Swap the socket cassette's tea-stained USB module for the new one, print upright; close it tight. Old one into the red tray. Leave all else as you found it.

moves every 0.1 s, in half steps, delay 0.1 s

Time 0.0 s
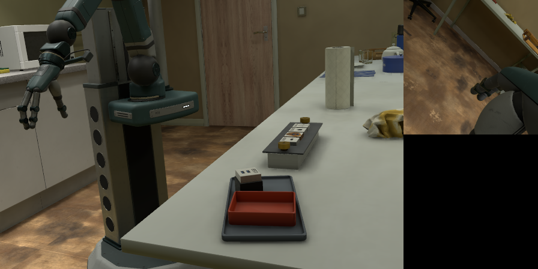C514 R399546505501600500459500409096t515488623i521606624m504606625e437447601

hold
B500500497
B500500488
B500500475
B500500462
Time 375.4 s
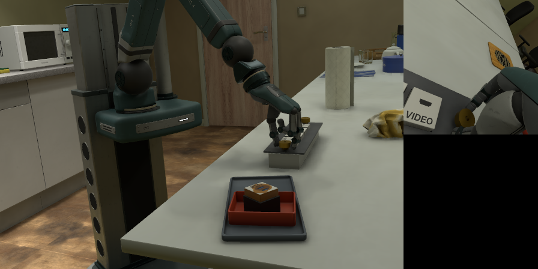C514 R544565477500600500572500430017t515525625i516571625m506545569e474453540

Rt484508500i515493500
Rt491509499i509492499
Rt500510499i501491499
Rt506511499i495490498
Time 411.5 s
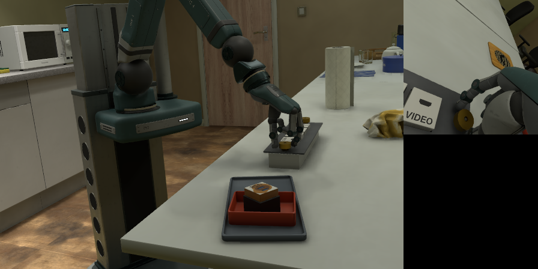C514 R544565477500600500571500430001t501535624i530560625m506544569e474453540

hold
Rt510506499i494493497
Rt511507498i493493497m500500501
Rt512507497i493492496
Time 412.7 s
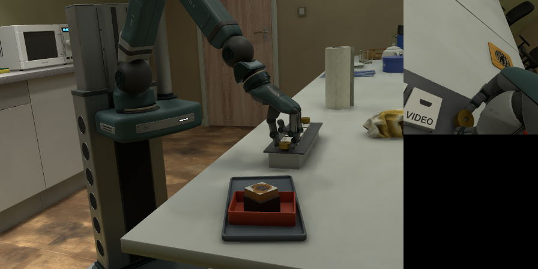C514 R545565477500600500572500430014t516527624i515568625m506544570e474453540

Rt489500500i510500500
Rt483505500i515495500
Rt484508500i515492500
Rt492509500i508491500
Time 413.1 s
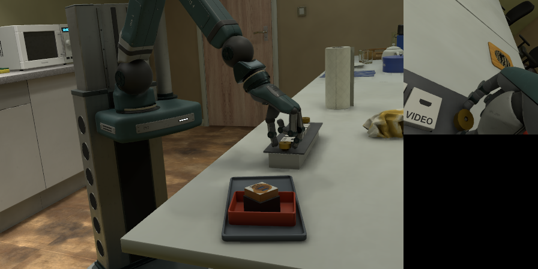C514 R544565477500600500571500430014t504527624i527568625m506544570e474453540

Rt502511499i500490498
Rt509513499i494488497
Rt511508499i493490497
Ri494492498
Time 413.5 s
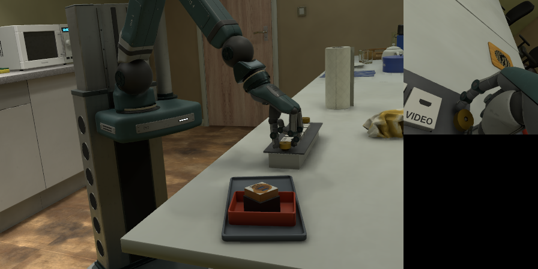C514 R544565477500600500571500430001t501536624i530560625m506544570e474453540

Rt510506499i494492497
Rt511507499i494492497
Rt512507498i493492497
Rt513507497i492492496
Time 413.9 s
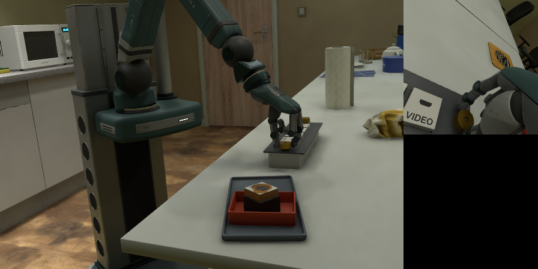C514 R545565477500600500572500430004t503534624i527562625m506544570e474453540

Rt514508497i492492496
Rt514509497i493491496
Rt513511497i495490497
Rt509499500i496501500
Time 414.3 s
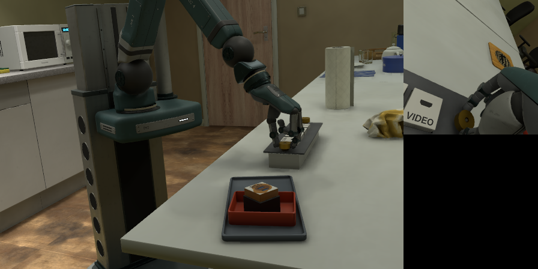C514 R545565477500600500572500430010t508530624i518565625m506544570e474453540

Rt508497500i497503500
Rt507495500i498505500
Rt502496500i501503500
Rt493498500i508501500
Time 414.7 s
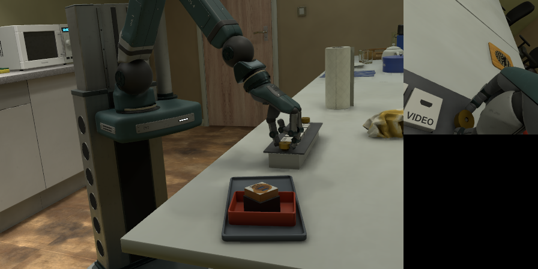C514 R545565477500600500572500430016t516526624i514570625m506544570e474453540

Rt486503500i514497500
Rt483507500i516493500
Rt488509500i510492500
Rt497510500i502491499
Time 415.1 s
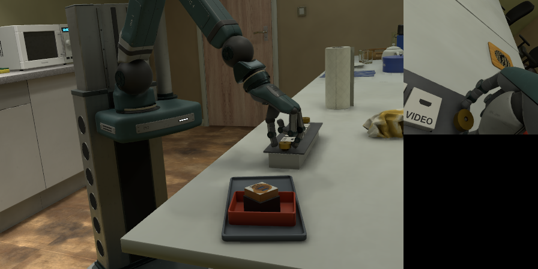C514 R544565477500600500571500430010t500530624i531565625m506544570e474453540

Rt506512499i495489497
Rt509512499i493488497
Rt510507500i495491498
Rt510506499i495492497
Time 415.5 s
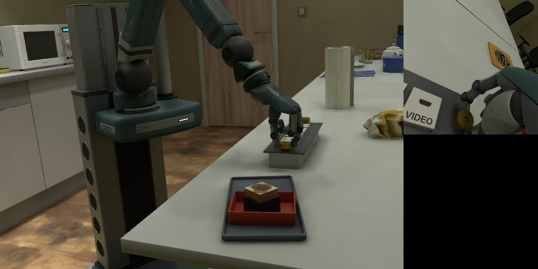C514 R544565477500600500571500430002t502535624i529560625m506544570e474453540

Rt510506499i494492497
Rt511506498i493493497
Rt513506498i492493497
Rt515507497i493492496
Rt516508498i493491497
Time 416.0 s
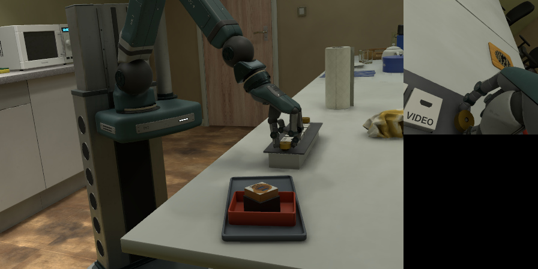C514 R545565477500600500572500430005t502533623i523563625m506544570e474453540

Rt516509498i494490497
Ri496490497
Rt512508498i498491497
Rt510501500i499498499
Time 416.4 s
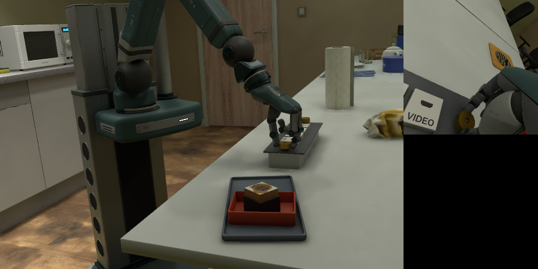C514 R545565477500600500572500430009t507530624i516565625m506544570e474453540

Rt510494501i498505500
hold
Rt505496500
Rt500498500i500502500
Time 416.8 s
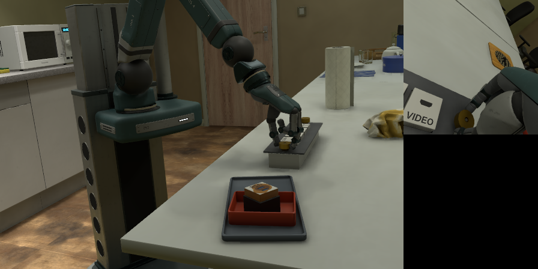C514 R545565477500600500572500430016t517525625i514570625m506544570e474453540

hold
Rt500501500i500499500
Rt499500500i500499500m500500501
Rt499499500m500500502
hold
Rt499492500i500507500m500500502
Rm500500502
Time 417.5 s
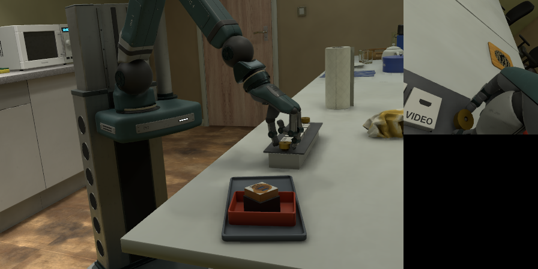C514 R544565477500600500571500430023t515521624i515573626m506544573e474453540

hold
hold
Rm500500501
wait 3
R500484500
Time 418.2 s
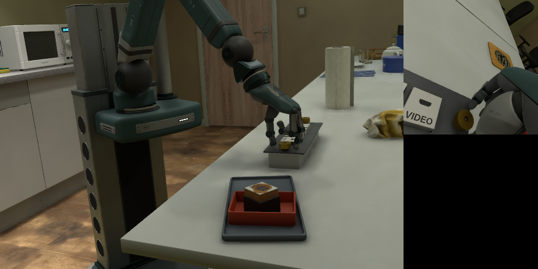C514 R544565477500600500571500430029t515516624i515577626m506544574e474453540

R500464500
R498442503498500496500
R494434506493500493500
R489438510485500486500
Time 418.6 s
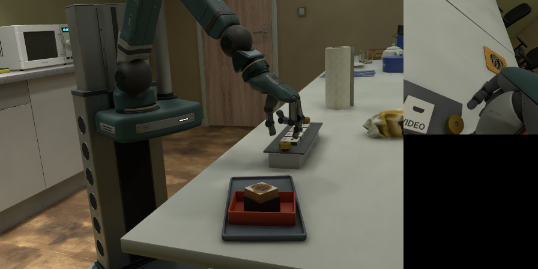C514 R544553478503600497571495430029t515516624i515577626m506544574e469450545

R484448514479500477500
R481456519476500475500
R479458518474500474500
R479460518474500474500
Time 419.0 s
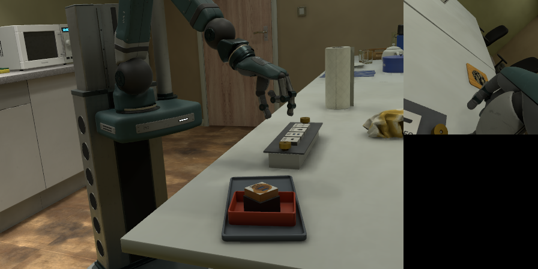C514 R541545480519597482569474433029t515516624i515577626m506544574e460446554

R481460519475500472500
R481462519477500473500
R482464517477500476500
R485472512481500481500
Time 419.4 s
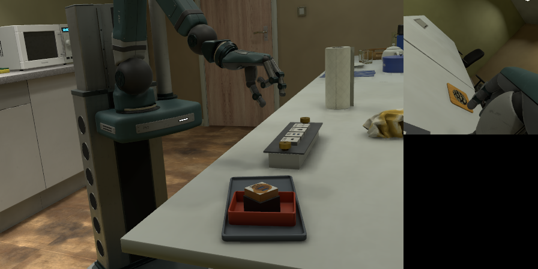C514 R538537483535587466562451439029t515516624i515577626m506544574e453444561

R490480508485500486500
R495490504
hold
hold
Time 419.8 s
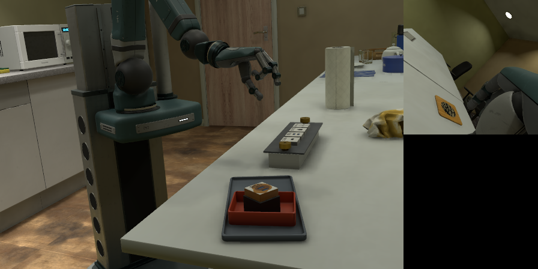C514 R537534484541582460559443442029t515516624i515577626m506544574e451444562

hold
hold
hold
hold
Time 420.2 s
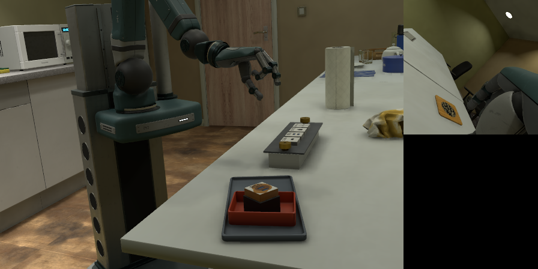C514 R537534484541582460559443442029t515516624i515577626m506544574e451444562

hold
hold
hold
hold
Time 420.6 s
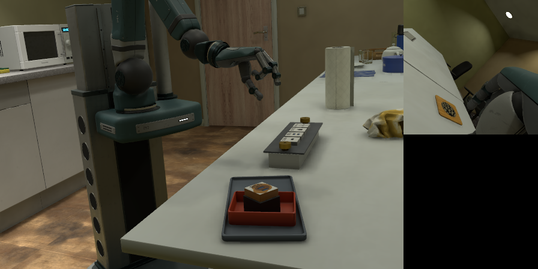C514 R537534484541582460559443442029t515516624i515577626m506544574e451444562

done
